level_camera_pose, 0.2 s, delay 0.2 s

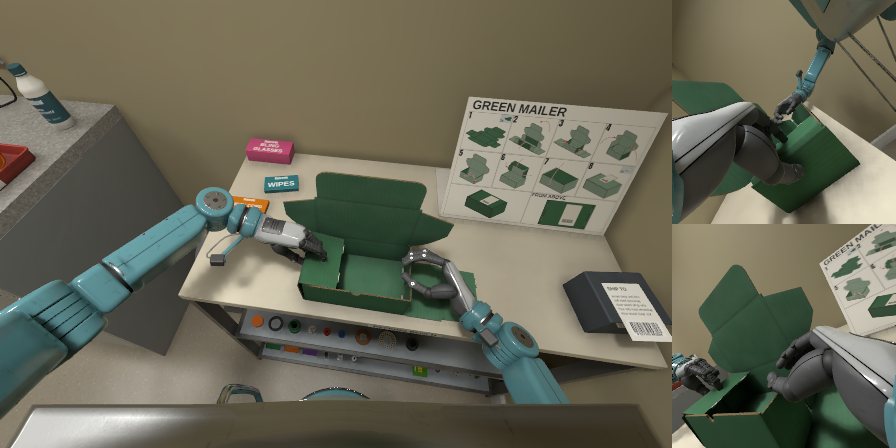R 149 545 265, -94 20 26, 22 -23 95, 18, tips 24 37 120, 21 65 123, 6 76 124. L -51 545 296, 49 87 -8, -86 50 13, 26, tips 15 -18 124, 15 -74 125, 6 -43 74. Base. Head 0 54. Camera 624, 0 81 58, 100 0 0
R537636316406520526522477595018t500500500i500500500m500500500 L487636324549587492414550513026t500500500i500500500m500500500 B500500500 E500500

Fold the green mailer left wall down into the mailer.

R537638316406520526522478595037t492484504i500509502m498499500 L488640324523597497404523515004t500492499i501506499m500500497
